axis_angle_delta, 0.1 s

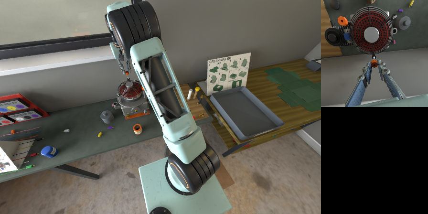R 679 109 1087, 20 2 -98, -13 99 0, 22. Base. Camera -9 111 1539, 57 -20 -79, -33 -94 0

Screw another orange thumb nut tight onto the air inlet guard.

position: 0.0 0.0 -0.7; rotation: 0.80 -0.44 0.40 0.5; gripper: 0.0
base: 0.0 0.0 0.0
